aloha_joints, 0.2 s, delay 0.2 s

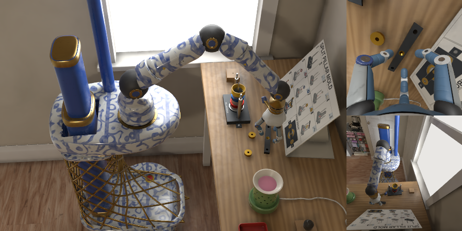R joints -8 52 -21 84 22 48 -9, 596 -58 43, 0 0 -100, 98 -22 0, 54, tips 0 -35 147, 30 18 146, -30 17 147. Torso joints 523. Base. Camera 179 -1242 1537, 1 66 -75, 100 -4 -2
[-0.135, 0.902, -0.370, 1.474, 0.390, 0.835, -0.151, 0.38, 0.000, -0.035, 0.147, 0.030, 0.018, 0.146, -0.030, 0.017, 0.147, 0.523, 0.000, 0.000, 0.000]

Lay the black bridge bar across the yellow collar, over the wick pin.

[-0.117, 0.955, -0.347, 1.463, 0.404, 0.797, -0.162, 0.30, 0.000, -0.029, 0.147, 0.026, 0.016, 0.146, -0.026, 0.014, 0.147, 0.523, 0.000, 0.000, 0.000]
